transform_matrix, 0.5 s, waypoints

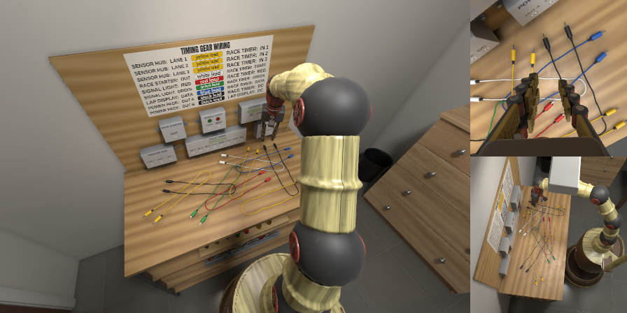R 622 -241 167, 11 -7 -99, -51 -86 0, 31. Base. Head -22 48. Camera 50 160 777, 62 -25 -74, -37 -93 0
matrix: 0.850 -0.515 0.111 0.622 -0.510 -0.857 -0.067 -0.241 0.130 0.000 -0.992 0.167; gripper: 0.031
base: 0.000 0.000 0.000
head: -0.378 0.835

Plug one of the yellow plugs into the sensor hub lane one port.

matrix: 0.767 -0.627 0.135 0.675 -0.617 -0.779 -0.111 -0.226 0.175 0.002 -0.985 0.092; gripper: 0.028
head: -0.376 0.835
